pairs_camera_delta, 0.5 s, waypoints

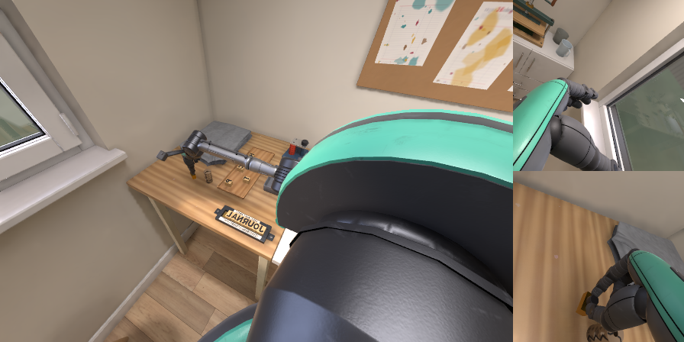R -272 -4 766, -5 73 69, -54 -60 60, 2, tips 15 34 124, 16 58 126, 6 44 67, -10 40 59, -21 40 53. L -532 136 -195, -90 -11 42, 36 -72 59, 96, tips 15 12 123, 21 -106 124, 4 -106 125, -13 -107 122, -28 -104 102. Base. Head -52 42. Camera 607, 3 -73 -68

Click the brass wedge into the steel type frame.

R: position x=+77 y=+52 z=-67 rotation rx=-1.7 ry=+21.6 rz=+20.0 grip=-2 thumb thumb_x=+1 thumb_y=+14 thumb_z=-4 index index_x=+2 index_y=-13 index_z=-4 middle middle_x=+0 middle_y=+1 middle_z=-4 ring ring_x=-1 ring_y=+2 ring_z=-2 little little_x=+0 little_y=+1 little_z=-2 | L: position x=+0 y=+0 z=+0 | base forward=+0 left=+0 turn_left=+0.0
